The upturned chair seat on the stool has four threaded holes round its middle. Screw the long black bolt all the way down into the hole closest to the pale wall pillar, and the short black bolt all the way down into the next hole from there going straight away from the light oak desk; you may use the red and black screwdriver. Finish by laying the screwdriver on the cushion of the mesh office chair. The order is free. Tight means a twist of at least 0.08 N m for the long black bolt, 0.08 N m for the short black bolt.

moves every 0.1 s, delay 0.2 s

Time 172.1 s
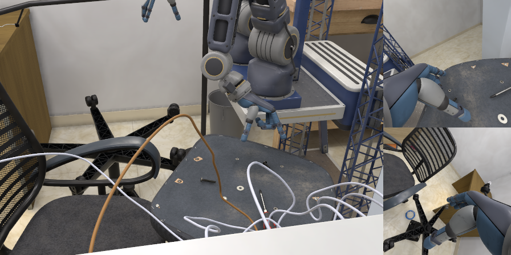C531 R477583554500600500402500482081t513490603i518589604m503590605r489590602e562506608 L547631461511585448402501481061t513511603i513411604m505464563r491467555e533517504

L503499513495487499500e497503496
L502499509497491499500e498502496
L502499506498495500500e499502498
L501500503499498500500
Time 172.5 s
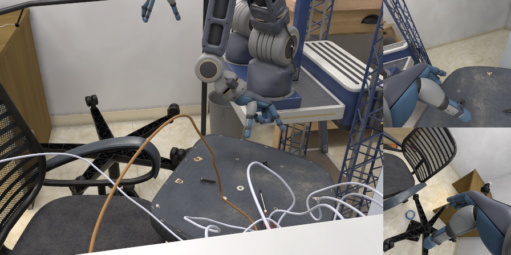C531 R477583554500600500402500482081t513490603i518589604m503590605r489590602e562507608 L548630467523580445408500462061t513511603i513411604m505464563r491467555e532518502

L501500501
hold
hold
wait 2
L501498501
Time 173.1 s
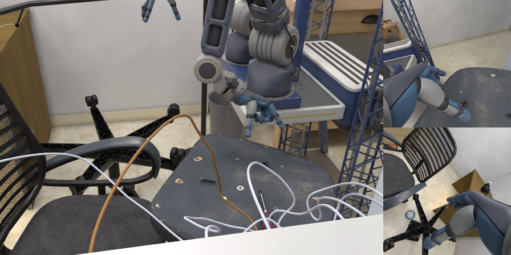C531 R477583554500600500402500482081t513490603i518589604m503590605r489590602e562507608 L548631467524580445408500460061t513511603i513411604m505464563r491467555e532519502

hold
hold
L501500500t500499500i500501500
L502502500t500492501i500509500
L502505500t500488496i500514493
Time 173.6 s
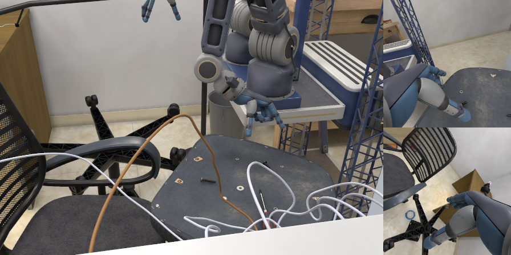C531 R477583554500600500402500482081t513490603i518589604m503590605r489590602e562507608 L548630468524580445408500460060t513510603i513412604m505464563r491467555e532518502

L501509500t500486490i500515487
L500511501t500487487i500511488
L501512501t500489490i500510493
L501511500t501489495i501510498
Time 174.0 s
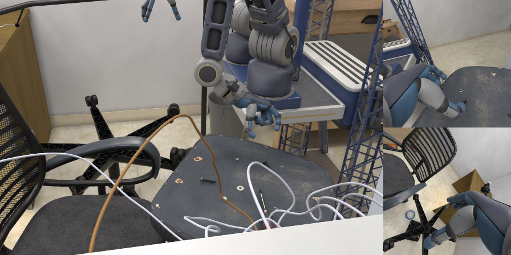C531 R477583554500600500402500482081t513490603i518589604m503590605r489590602e562507608 L549634468524580445408500460034t513494596i513430593m505464563r491467555e529521499

L501510499t501490498i501511500
L501509499t501495499i501505500
L502508499t500498500i501504500
L502507499t500498500i500502499m500500499
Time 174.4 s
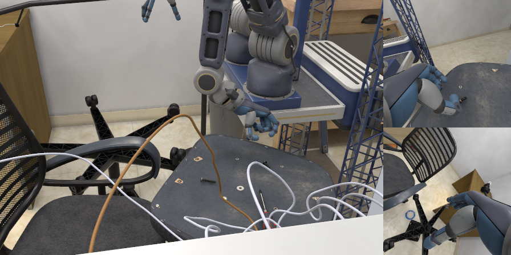C531 R477583554500600500402500482081t513490603i518589604m503590605r489590602e562507608 L549639467524580445408500460017t514482591i514442592m505464563r491467555e526525495

L501506499t500495498i502510496m500500498r500499499
L501507499t500496500i500501500m500500499r500499500
L501507499t500495498i500504499
L501507499t500499501i499496502m500500501r500500501
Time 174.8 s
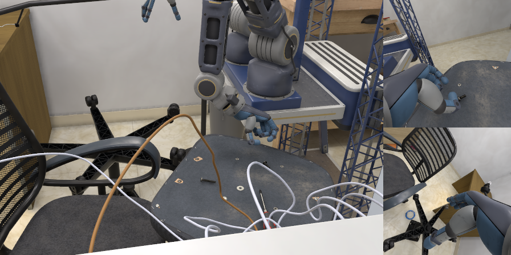C531 R477583554500600500402500482081t513490603i518589604m503590605r489590602e562507608 L549642467524580445408500460010t514478590i515448589m505464561r491466555e523527493

L501507499
L501507499
L502506499
L502506499
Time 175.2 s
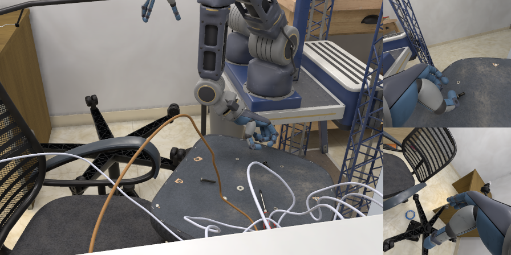C531 R477583554500600500402500482081t513490603i518589604m503590605r489590602e562507608 L549646466524580445408500460010t514477591i515444591m505464562r491466556e521530491

L501505499
L501504499
hold
L501500500
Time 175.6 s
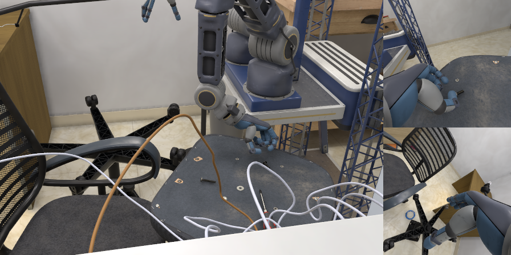C531 R477583554500600500402500482081t513490603i518589604m503590605r489590602e562507608 L550648466524580445408500460011t514477591i515444591m505464562r491466556e520532489

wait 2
L500504499500498500500
L500509497500496500500
L501512496500495500500
L501513496500495501500
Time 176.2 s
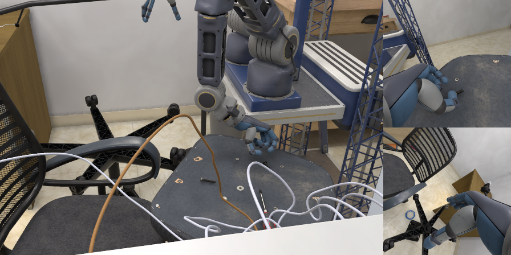C531 R477583554500600500402500482081t513490603i518589604m503590605r489590602e562507608 L549650465525580445409500458011t514477591i515444591m505464562r491466556e519535487

L501511497
L501508497500498500500
L501506498
L501504499
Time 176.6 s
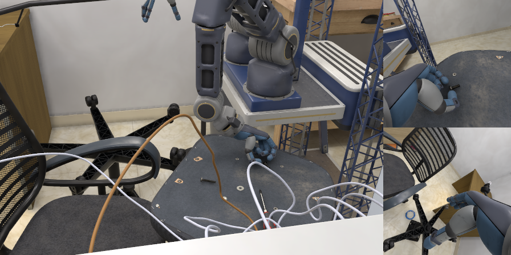C531 R477583554500600500402500482081t513490603i518589604m503590605r489590602e562507608 L550655463528580447412500453011t514477591i515444591m505464562r491466556e517539483

hold
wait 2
L500500500t500495500i500505500
hold
hold
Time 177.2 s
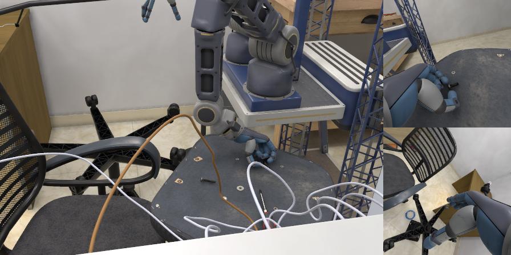C531 R477583554500600500402500482081t513490603i518589604m503590605r489590602e562507608 L550656463529580448412500452011t514477591i515444591m505464562r491466555e517540482

Li500505500
Lt500499500i500505500
Lt500499500
Lt500501499i500501499
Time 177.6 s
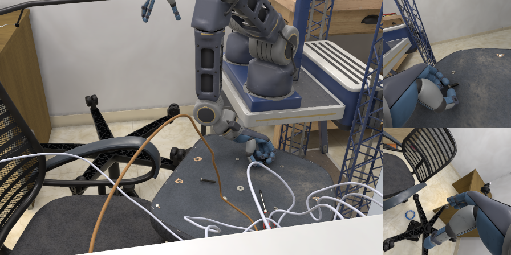C531 R477583554500600500402500482081t513490603i518589604m503590605r489590602e562507608 L550656463529580447412500452003t514473591i515450592m505464562r491466556e517540482

Lt501498498i501502498m500500498r500500498
Lt501496497i501504497m500500497
L501500500t501494497i501506497r500500497
Lm500500497
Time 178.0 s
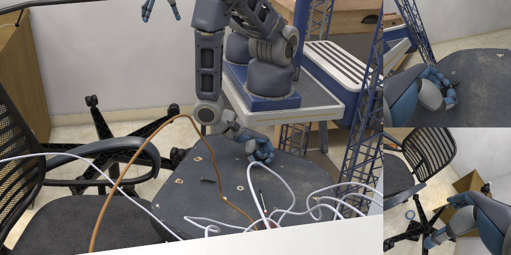C531 R477583554500600500402500482081t513490603i518589604m503590605r489590602e562507608 L550656463529580447412500452001t515472590i516452591m505464561r491466555e517540482

L500499500t500496499i500504499m500500497r500500498
L500498500t500497500r500500498
Lt500497500i500503500m500500497r500500498
L501497501r500500498
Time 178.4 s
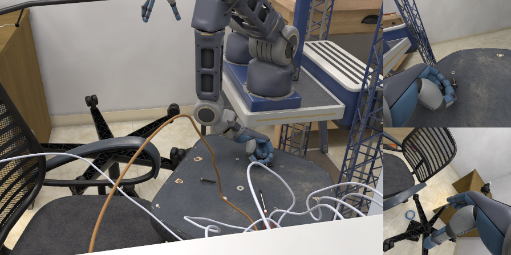C531 R477583554500600500402500482081t513490603i518589604m503590605r489590602e562507608 L550656463529580447412500452000t515467588i516457589m505464557r491466552e517540482

L501494501t500496499i500504499m500500498r500500498
L501494500t500497502i500500502m500500507r501501505
hold
Lt500496501
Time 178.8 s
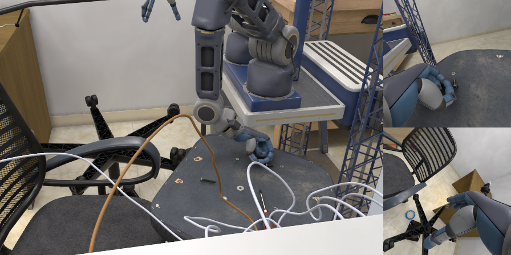C531 R477583554500600500402500482081t513490603i518589604m503590605r489590602e562507608 L550654463529580447412500453000t515467589i516458590m505464555r491466550e518538483

L501499500t500500499i500502499
L500495501t500503499i500499499
L500490501t500508499i499493499
L500486502500498500500t500510500i499488500
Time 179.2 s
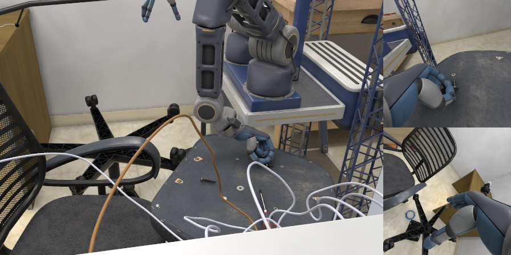C531 R477583554500600500402500482081t513490603i518589604m503590605r489590602e562507608 L550654463529580447412500452000t515466591i516456592m505464562r492467556e518538484

L500484501500495500500t500509500i499489500
L499487500500487500500
L498492498500478500500
L497496496500473500500
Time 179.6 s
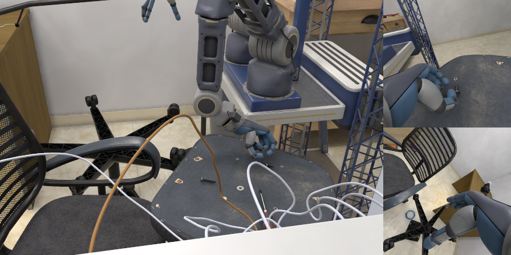C531 R477583554500600500402500482081t513490603i518589604m503590605r489590602e562507608 L550648463532580449415500447009t515476590i515445592m505464562r492467556e522533486

L498498496500471500500
L498500496500470500500
L498501496500470500500
L499502496500471500500e519512478
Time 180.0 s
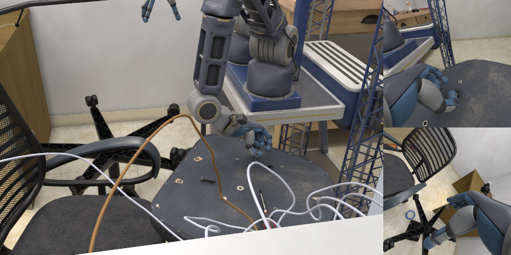C531 R477583554500600500402500482081t513490603i518589604m503590605r489590602e562507608 L549647462550580466443500418011t515478590i515444591m505464562r492467556e527536479

L499502495500471500500e530513473
L499504495500470500500e538515471
L499505495499471500500e541516473
L500504496500476500500e536514479
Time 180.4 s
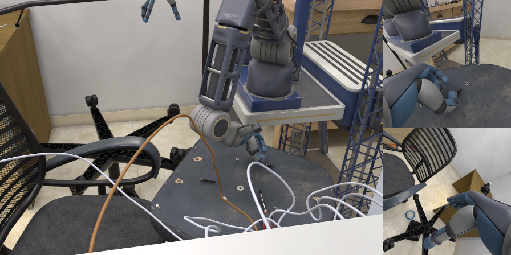C531 R477583554500600500402500482081t513490603i518589604m503590605r489590602e562507609 L548648461560580491484500401011t515478590i515444591m505464562r492467556e539542468

L501503498500482501500e527510486
L501502499500490501500
L500500500500496500500
hold
